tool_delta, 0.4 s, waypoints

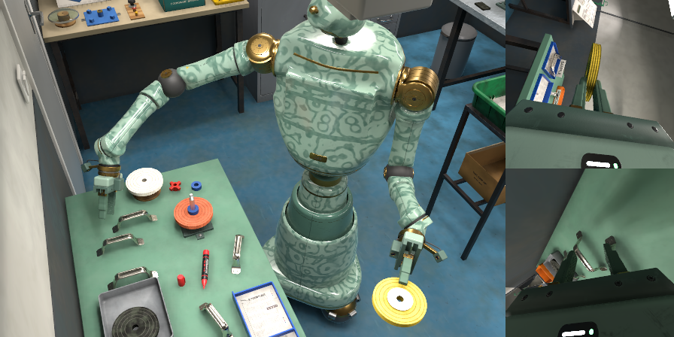R -458 1136 989, -10 82 -57, 12 58 81, 50. L 369 1018 659, -37 0 -93, 0 -100 0, 13. Base. Camera 1220, 0 69 72, 100 0 0

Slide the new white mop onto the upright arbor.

R500501499500500500500 L500502498499500500487 B442480388
